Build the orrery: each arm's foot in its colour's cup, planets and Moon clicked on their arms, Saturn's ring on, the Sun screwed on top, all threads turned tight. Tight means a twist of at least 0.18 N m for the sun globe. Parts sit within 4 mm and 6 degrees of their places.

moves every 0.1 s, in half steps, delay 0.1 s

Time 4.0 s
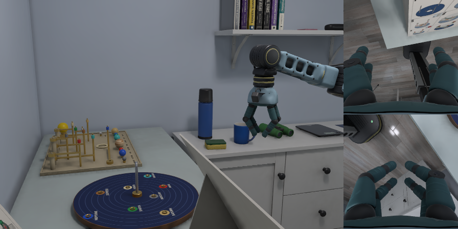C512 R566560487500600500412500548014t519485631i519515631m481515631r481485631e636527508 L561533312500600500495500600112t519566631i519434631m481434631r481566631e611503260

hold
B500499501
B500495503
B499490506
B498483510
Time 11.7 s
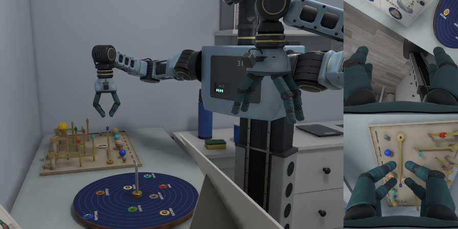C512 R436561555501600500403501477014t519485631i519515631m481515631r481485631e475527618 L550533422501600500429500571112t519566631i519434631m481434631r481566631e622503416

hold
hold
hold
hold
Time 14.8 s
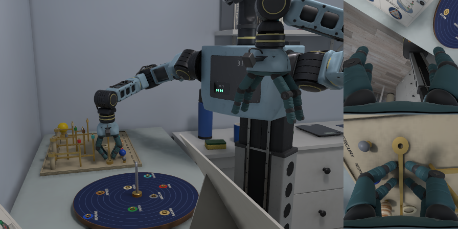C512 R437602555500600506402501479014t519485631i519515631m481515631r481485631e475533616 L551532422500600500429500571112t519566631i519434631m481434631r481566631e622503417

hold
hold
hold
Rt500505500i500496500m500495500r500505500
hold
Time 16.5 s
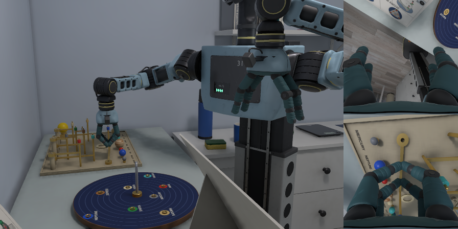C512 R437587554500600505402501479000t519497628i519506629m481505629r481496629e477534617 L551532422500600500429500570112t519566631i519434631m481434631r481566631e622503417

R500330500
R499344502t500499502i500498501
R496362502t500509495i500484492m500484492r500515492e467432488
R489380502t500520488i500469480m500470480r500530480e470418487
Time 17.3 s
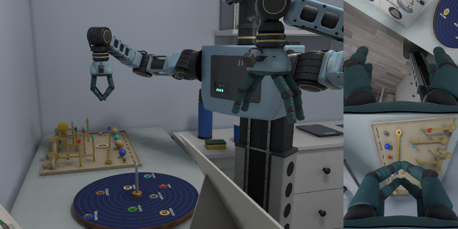C512 R432543554500600505402501479000t519496630i519506632m481505631r481494631e467518612 L551532422500600500429500571112t519566631i519434631m481434631r481566631e622503416

R464492495t500501499i500495497m500496497
hold
Ri500496497
Rt500502499i500496498r500504498
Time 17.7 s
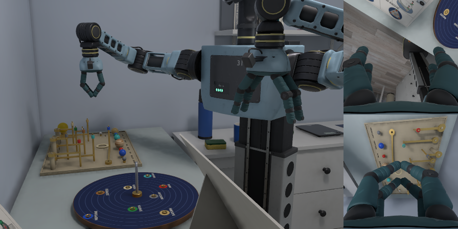C512 R424541553500600505402502479000t519494630i519506631m481506631r481494631e464515609 L550532422500600500429500571112t519566631i519434631m481434631r481566631e622503416

hold
hold
Rm500496498
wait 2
R501498506500498500500
R498500509498498499500t500501499r500503498
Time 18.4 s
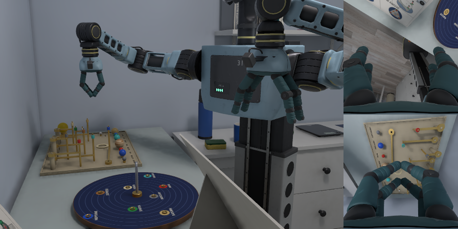C512 R424541553500600506402501479000t519494630i519507631m481507631r481494631e464515609 L551532422500600500429500571112t519566631i519434631m481434631r481566631e622503416

R496502512496496499500
R495504514494494498500
R495506516494492498500e508514509
R494508518492490497500e507520508 Le498504499
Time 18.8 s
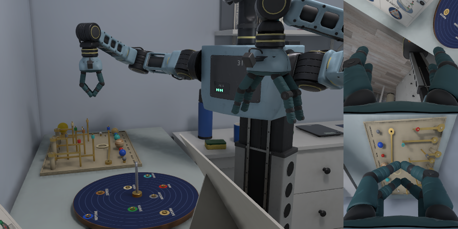C512 R424541554500600504403501477000t519493630i519507631m481507630r481494630e465515610 L551532422500600500429500571112t519566631i519434631m481434631r481566631e622503416

R492512517490488497500e507526508 Le498504499
R492514514486484495500e508530506
R493520510485482494500e508534503
R493524502482478494500e502540497
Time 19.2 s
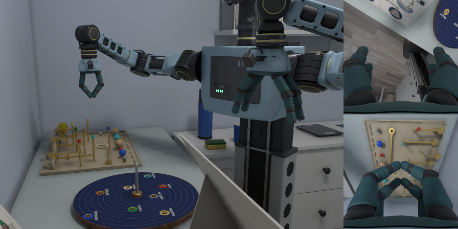C512 R422543557502600499404502470000t519493630i519506631m481507630r481494630e466519611 L551532422500600500429500570112t519566631i519434631m481434631r481566631e622504416

R493528492479474494500e500546493
R496532479476468495500e498548489
R496534465476462495500e491550478
R498530449475458496500e486550469
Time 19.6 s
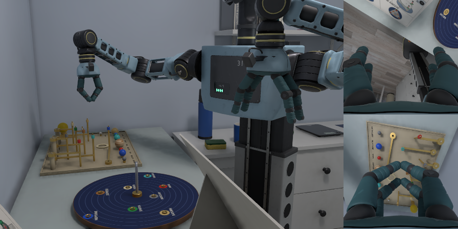C512 R421547556507599488410501457000t519493630i519506631m481507630r481494630e467526611 L551532422500600500429500571112t519566631i519434631m481434631r481566631e622503416

R500526433474452498500e478548459
R502520417473448500500e473542450
R506512402475442504500e468538439
R509502392476438509500e463528430
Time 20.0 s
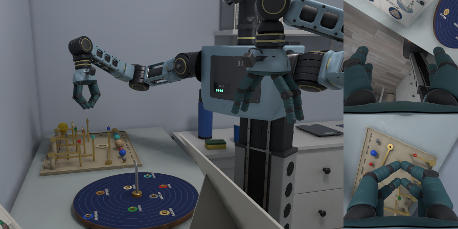C512 R420552546513596477423495436000t519493630i519506631m481507630r481494630e464534605 L551532422500600500429500571112t519566631i519434631m481434631r481566631e622504416

R512492381478434513500
R515478376480432517500m500497499
R519466374483432520500e456490412
R522454377485432524500e458476413
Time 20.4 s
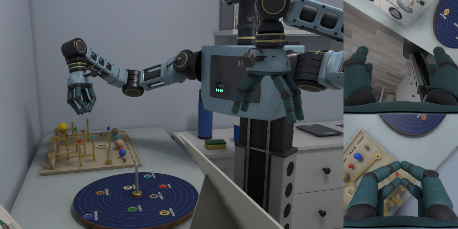C512 R421552528518594471451483414000t519493630i519506631m481507630r481494630e457537593 L551532422500600500429500571112t519566631i519434631m481434631r481566631e622503416

R523446382490432527500e461458418
R526440389493434532500e466450419
R527436400496436535500e471440426
R532436411501438536500e478434433
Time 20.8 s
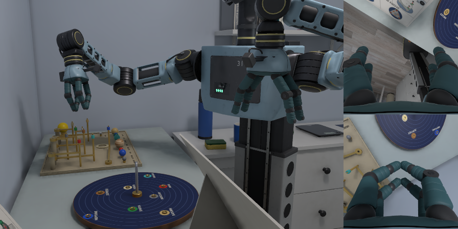C512 R424545508515595472490474404000t519493630i519506631m481507631r481494630e451532579 L551532422500600500429500571112t519566631i519434631m481434631r481566631e622503416

R539442424505438536500e483430440
R548456439510438533500e488434449
R558476453514438528500e492436461
R563496470519440522500e497446470 Le500500500
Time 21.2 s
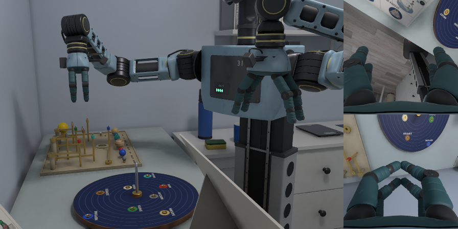C512 R430536495505598479529478407000t519493630i519506631m481507631r481494630e447521569 L551532422500600500429500571112t519566631i519434631m481434631r481566631e622503416

R562512484521442516500e500456477
R561524496521448508500e501466486
R553528502519456504500e501474486
R542526507517466500500e501480488
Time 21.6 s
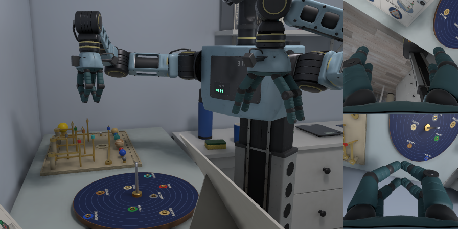C512 R439536491499600491559493420000t519493630i519506631m481507631r481494630e447514565 L551532422500600500429500570112t519566631i519434631m481434631r481566631e622503417

R531520508513476500500e501486496
R521512508508484499500
hold
Rm500496498
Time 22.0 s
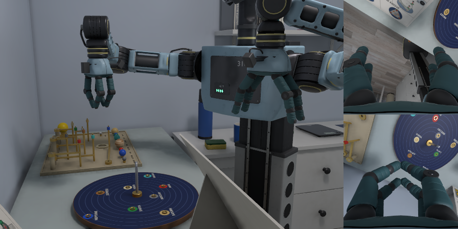C512 R445540491500600499572500430000t519493630i519506631m481507631r481494630e447511564 L551532422500600500429500571112t519566631i519434631m481434631r481566631e622503417

hold
R502500501
hold
Rt500502500
R505506496
R511516486e501492486
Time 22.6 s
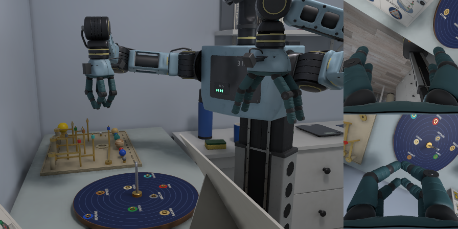C512 R446540492500600500573500432000t519493630i519506631m481507630r481494630e447511564 L551532422500600500429500571112t519566631i519434631m481434631r481566631e623503417

R521534468r500503499e501492478
R532552451m500497499
R542570437
R551582426
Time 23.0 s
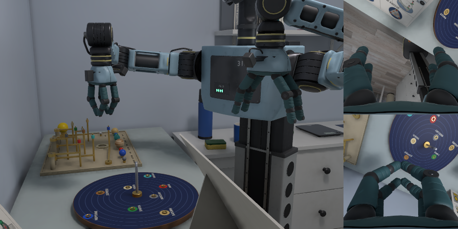C512 R449546486500600500573500431000t519494630i519507631m481507630r481493630e447510561 L551532422500600500429500570112t519566631i519434631m481434631r481566631e622503417

R556590419
R555592416
R556590419
R552584424
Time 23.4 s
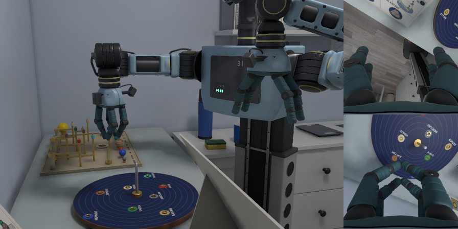C512 R457561473500600501573500431000t519494630i519507631m481507630r481493630e448515550 L551532422500600500429500571112t519566631i519434631m481434631r481566631e622503417

R545572436
R534556451e521520446
R524538468e515510464
R513520482
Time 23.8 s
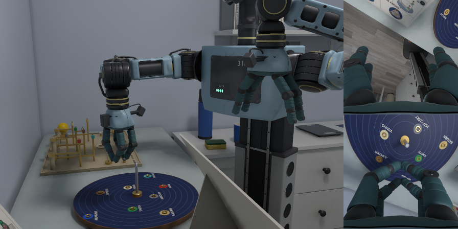C512 R464572462500600501573500432000t519494630i519507631m481507630r481493630e451520538 L551532422500600500429500571112t519566631i519434631m481434631r481566631e623503417

hold
hold
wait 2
Rm500496498
hold
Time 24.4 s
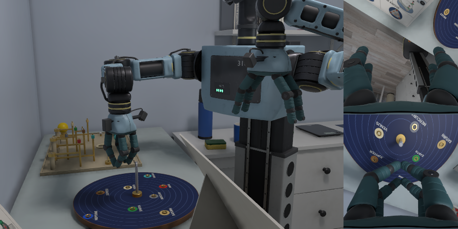C512 R465574460500600500573500432000t519494630i519507631m481506630r481493630e452520536 L551532422500600500429500571112t519566631i519434631m481434631r481566631e623503417

R499500504
hold
hold
hold
hold
R500498503
Rt500501499
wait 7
R493498522500514500500m500497499
R482498547502530501500t500499500i500500499m500501499r500499499
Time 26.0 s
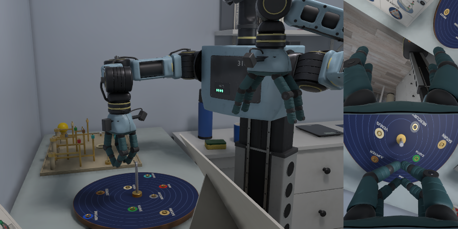C512 R465574460500600500573500432000t519493630i519506631m481506630r481493630e452520536 L551532422500600500429500571112t519566631i519434631m481434631r481566631e623503417

R469498582500552503500t500493501i500507500m500507501r500493501
R457498610499572502500t500490501i500511500m500511501r500489501
R450498637499588502500
R445498654499598502500
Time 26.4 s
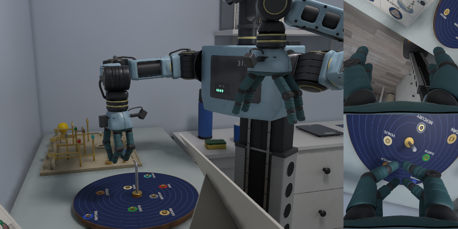C512 R461574471499600500555500416007t519488631i519511631m481512631r481488631e449520547 L551533422500600500429500571112t519566631i519434631m481434631r481566631e623503417

R444498661502604501500t500499500i500502500m500502500r500498500e495490656
R445496664502606501500
R449496664503608502500t500501500i500499500m500499500r500501500
R451498666503608502500
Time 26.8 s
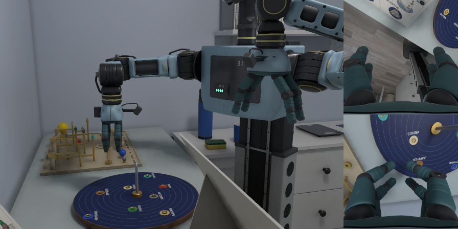C512 R452574495498600499502499400017t519483631i519517631m481517631r481483631e447520572 L551532422500600500429500570112t519566631i519434631m481434631r481566631e623503417

R452498667504608501500
R454498668504608501500m500499500r500501500
R456496669504608501500t500501500i500499500m500499500r500501500
R460496667504606501500m500499500r500501500
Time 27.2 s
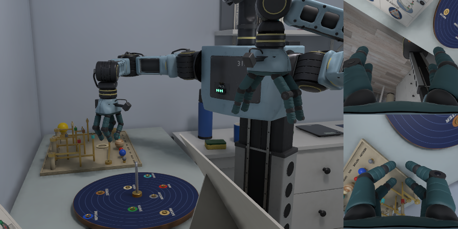C512 R444573522498600502445500417016t519484631i519516631m481516631r481484631e456518597 L551532422500600500429500570112t519566631i519434631m481434631r481566631e623503417

R464496658504600501500
R469498644504592501500
R477498618504574501500e567494560
R481498588504556501500e552496541
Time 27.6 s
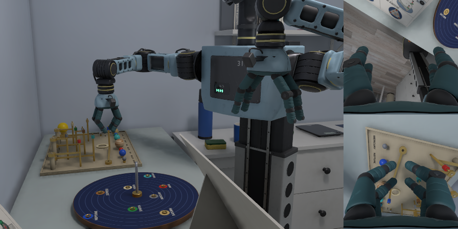C512 R438573548499600504409501459014t519485631i519515631m481516631r481485631e470514615 L551532422500600500429500570112t519566631i519434631m481434631r481566631e622503417

R490498553503534500500
R495498526
hold
hold
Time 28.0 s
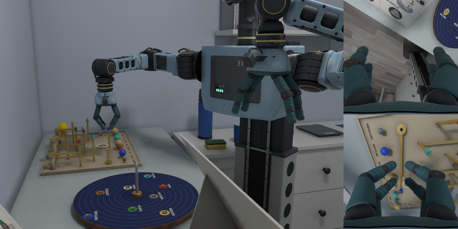C512 R435573559501600505401502483014t519485631i519515631m481515631r481485631e477514620 L551532422500600500429500570112t519566631i519434631m481434631r481566631e622503416

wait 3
R503500500
hold
hold
R503534500499500502500
R503568500
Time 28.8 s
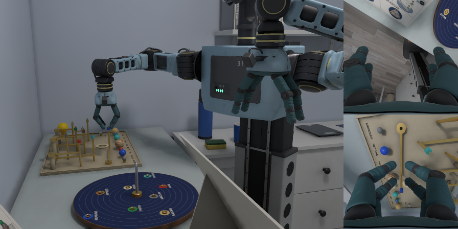C512 R435573559501600506401502484014t519485631i519515631m481515631r481485631e477514620 L551532422500600500429500571112t519566631i519434631m481434631r481566631e622503416

R503594500
R502604501
R503606502
R503604502
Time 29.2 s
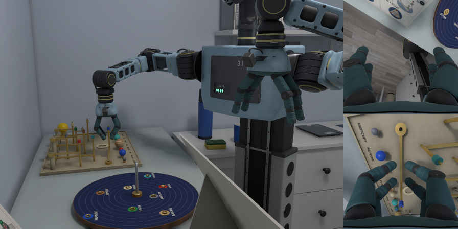C512 R435586559501600506401501484014t519485631i519515631m481515631r481485631e475514619 L551532422500600500429500571112t519566631i519434631m481434631r481566631e622503416

R504584501
R503560502
R502536501
R502522501
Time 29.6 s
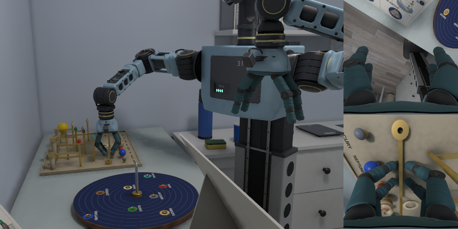C512 R436601559501600506401502484014t519485631i519515631m481515631r481485631e472515616 L551532422500600500429500571112t519566631i519434631m481434631r481566631e622503417

hold
hold
hold
hold
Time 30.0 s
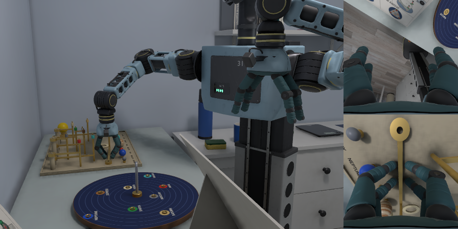C512 R435603559500600505401501484014t519485631i519515631m481515631r481485631e471515616 L551532422500600500429500571112t519566631i519434631m481434631r481566631e622503417

Rt500505500i500496500m500495500r500505500
hold
Rm500495500r500505500
Rt500505500i500496500m500495500r500505500
Rt500505500i500496501m500499500r500505500
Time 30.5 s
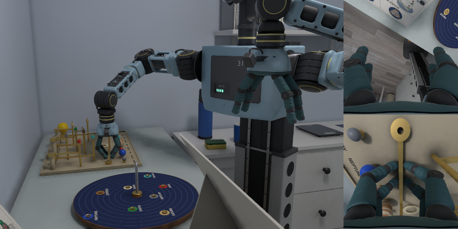C512 R436603559500600505401501484008t519488631i519512631m481512631r481489631e471515616 L551532422500600500429500570112t519566631i519434631m481434631r481566631e622503416

Rt500506500r500500499
Rt500506497i500492497m500490496r500509496
Rt500517490i500475485m500472484r500526484
Rt500527482i500462471m500460470r500539471
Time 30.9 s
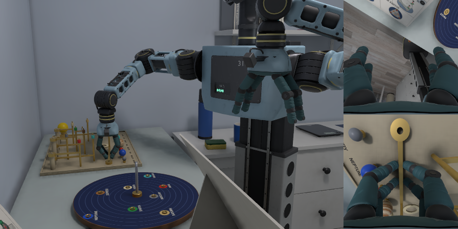C512 R436603559500600505401501484004t519490632i519511632m481511632r481490631e471515616 L551532422500600500429500570112t519566631i519434631m481434631r481566631e622503416

Rt500529480i500460466m500458464r500542465
Rm500458465r500541466
hold
Rt500527482
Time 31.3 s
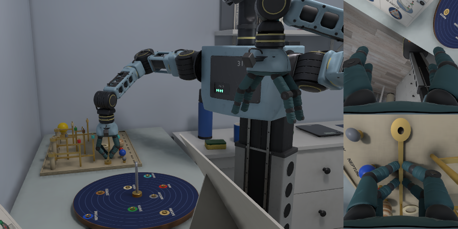C512 R435603559500600505401501484001t519492630i519509630m481509631r481492630e471515615 L551532422500600500429500571112t519566631i519434631m481434631r481566631e622503416

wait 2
R503488502
R503470502
R502432501
R504396498e524496521
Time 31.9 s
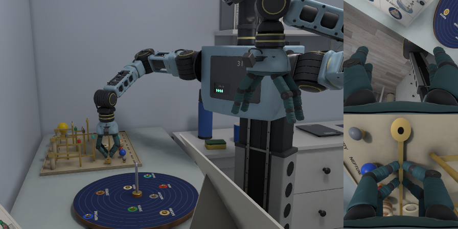C512 R435601559500600505401501484001t519492630i519509630m481509631r481492630e471515616 L550532422500600500429500570112t519566631i519434631m481434631r481566631e622503416

R504372491502496501500
R508368479500486500500
R517392448500466500500
R525422416500446500500
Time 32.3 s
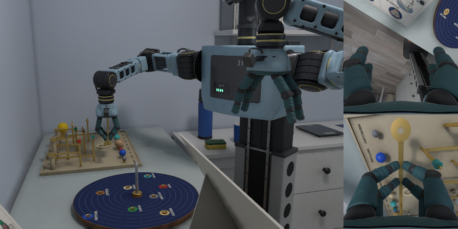C512 R436580556499600505403500477001t519492630i519509630m481509631r481492630e475514619 L551532422500600500429500571112t519566631i519434631m481434631r481566631e622503417

R533454382498426499500
R540476360497412500500
R542488347496404499500
R545492344496400499500
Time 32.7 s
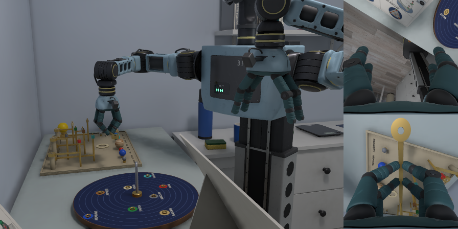C512 R441574538498600504418500442001t519492630i519509630m481509631r481492630e466515611 L550532422500600500429500571112t519566631i519434631m481434631r481566631e622503416

R546492342496400499500
R546494342496400499500e432510364
R546494342495400496500e445510356
R546494342495398496500e458506349
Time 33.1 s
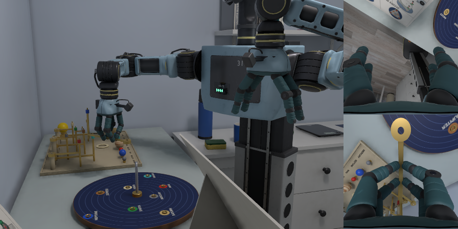C512 R448573509498600500468500405001t519492630i519509630m481509631r481492630e450519586 L551532422500600500429500571112t519566631i519434631m481434631r481566631e622503417

R546494342497398498500
R546494342497398498500
R544494341497400498500
R543494342495400496500
